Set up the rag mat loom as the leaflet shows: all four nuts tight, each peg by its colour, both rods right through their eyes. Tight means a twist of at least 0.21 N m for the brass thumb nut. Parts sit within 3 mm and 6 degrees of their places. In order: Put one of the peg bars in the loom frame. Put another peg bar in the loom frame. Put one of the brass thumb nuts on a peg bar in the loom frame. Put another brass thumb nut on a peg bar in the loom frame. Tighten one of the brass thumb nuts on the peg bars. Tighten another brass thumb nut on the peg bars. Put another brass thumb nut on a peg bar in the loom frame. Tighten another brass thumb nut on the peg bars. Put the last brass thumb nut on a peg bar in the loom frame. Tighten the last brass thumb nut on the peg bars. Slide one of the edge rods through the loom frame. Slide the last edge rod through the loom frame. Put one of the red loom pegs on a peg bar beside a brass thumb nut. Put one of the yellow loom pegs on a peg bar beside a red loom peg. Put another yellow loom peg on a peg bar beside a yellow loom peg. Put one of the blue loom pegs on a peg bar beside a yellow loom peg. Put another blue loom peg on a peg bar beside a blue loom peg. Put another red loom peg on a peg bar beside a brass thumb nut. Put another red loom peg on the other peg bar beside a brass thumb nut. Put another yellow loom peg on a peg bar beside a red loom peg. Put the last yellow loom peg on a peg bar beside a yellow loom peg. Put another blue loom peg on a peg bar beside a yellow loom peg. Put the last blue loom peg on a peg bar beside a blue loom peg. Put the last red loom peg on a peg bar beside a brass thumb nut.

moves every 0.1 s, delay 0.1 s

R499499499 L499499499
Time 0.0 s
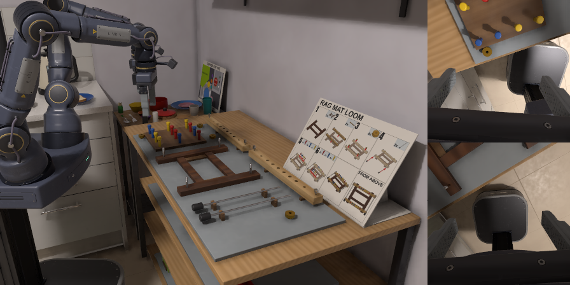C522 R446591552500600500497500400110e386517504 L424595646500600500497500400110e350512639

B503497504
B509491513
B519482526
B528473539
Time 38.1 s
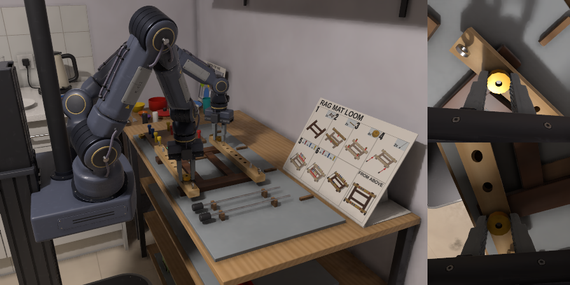C522 R476642528500600500600500499029e463519485 L505643614500600500578500437027e442539600

R499500500500556501500 L499500500500556500500
R499500500500556501500 L499500500500557500500
R499500500500556500500 L499500500500555500500
R499500500500557500500 L499500500500556500500
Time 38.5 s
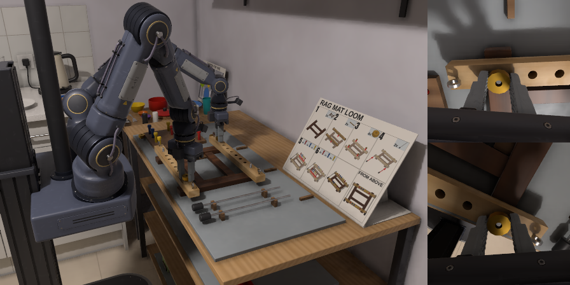C522 R476643528500600500567500425029e458517491 L505643614500600500506500400027e440540607

R499500500500556500500 L499500500500556500500
R499500500500556500500 L499500500500557500500
R499500500500556500500 L499500500500556500500
R499500500500556500500 L499500499500556500500
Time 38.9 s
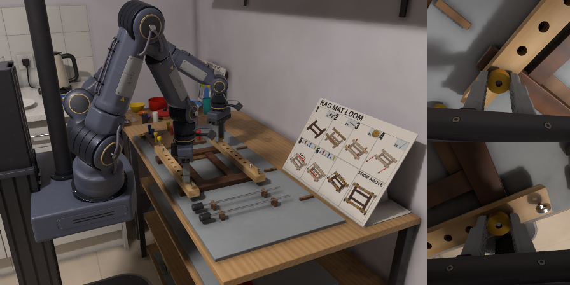C522 R476643528500600500489500401029e454516497 L505643614500600500430500429027e438543614

R499500500500556500500e492498513 L499500499500556500500
R499500500500555500500 L499500499500555500500
R499500500500555500500 L499500499500556500500
R499500500500557500500 L499500499500557500500
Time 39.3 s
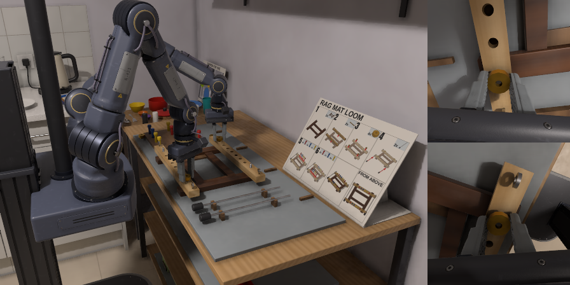C522 R476643528500600500419500441029e449515503 L505643614500600500400500504027e437546620

R499500500500557500500 L499500499500557500500
R499500500500556500500 L499500499500557500500
R499500500500555500500 L499500499500556500500
R499500500500556500500 L499500499500556500500
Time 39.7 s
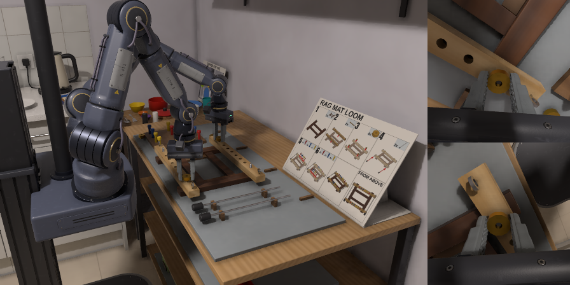C522 R476643528500600500402500521029e443515511 L505643614500600500437500577027e435549625

R499500500500556500500 L499500499500556500500
R499500500500552500500 L499500499500552500500
R499500500500536500500e488505519 L499500499500537500500
R499500500500517500515 L499500499500518500515
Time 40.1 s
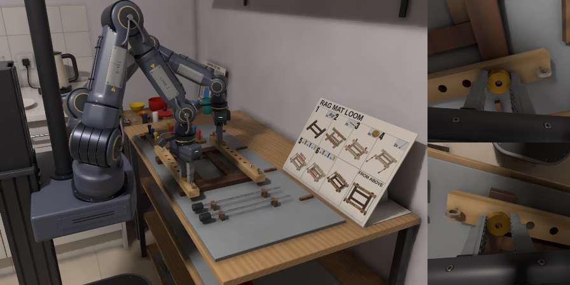C522 R476643528500600500440500580029e437517519 L505643614500600500503500600027e434552628

R499500500500506500507 L499500499500507500509
hold
hold
L499499500
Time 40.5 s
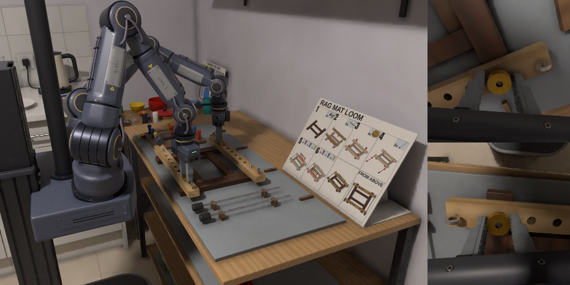C522 R476643528500600500445500584036e436517521 L505643613500600500509500600036e434553629

hold
R499499499500496500500 L499499500500496500500
R499499499500477500500 L499499500500476500500
R499500499500456500500 L500499499500455500500
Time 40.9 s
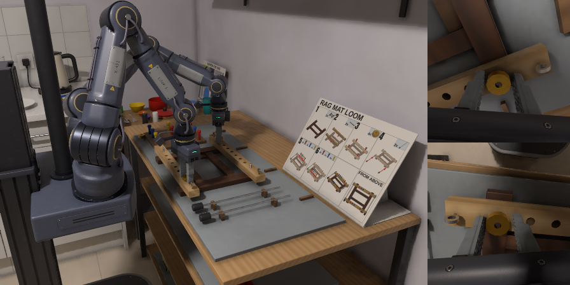C522 R476643528500600500434500575036e437517519 L504643614500600500495500600036e434552628

R499500499500445500500 L500499499500445500500
R500499499501445500500 L500499499500445500500
R500499499501444500500 L499498500500444500500
R499500499500444500500 L499498499500445500500
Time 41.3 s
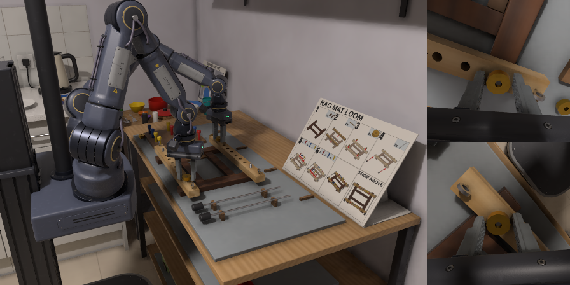C522 R476643528500600500400500502036e444515510 L505643614500600500423500563036e436548623

R499500499500445500500 L499499499500445500500e503494491
R499499500500444500500 L499500499500443500500
R499499500500445500500 L499500500500444500500
R499499499500445500500 L500499500500445500500
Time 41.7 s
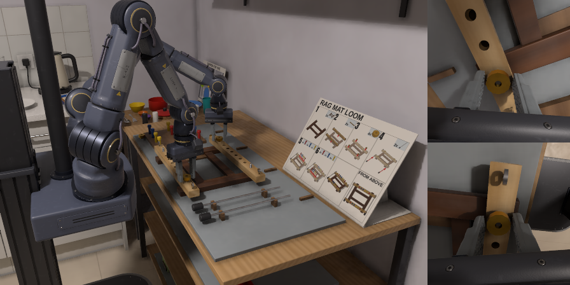C522 R476643528500600500431500427036e449515503 L505643614500600500401500486036e437545619

R500500499500444500500 L499499500500444500500
R500500499500443500500 L499499499500443500500
R499499500500444500500 L499499499500443500500
R498499500500445500500 L499499499500445500500
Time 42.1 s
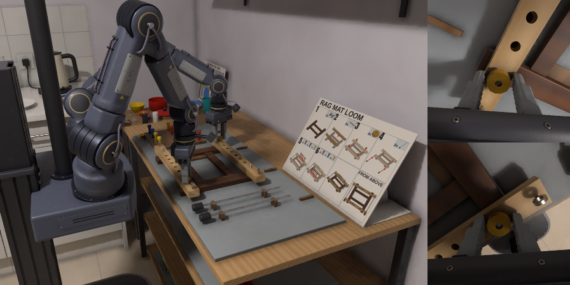C522 R476643528500600500509500400036e454516496 L505643614500600500445500417036e438542613

R499499500500445500500 L499499500500444500500
R500500499500445500500 L500499500500445500500
R499500499500444500500 L500499500500443500500
R499500499500444500500 L499499499500444500500
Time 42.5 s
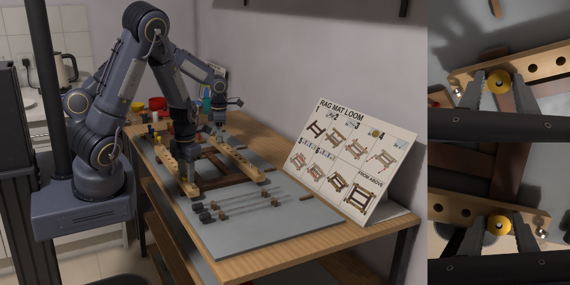C522 R476643528500600500580500439036e459517490 L505643614500600500525500403036e440540606

R499499500500444500500 L499499500500445500500
R499499500500443500500 L499500500499443500500
R499499500500445500500 L499500500499444500500
R499500500500444500500 L499499499500444500500
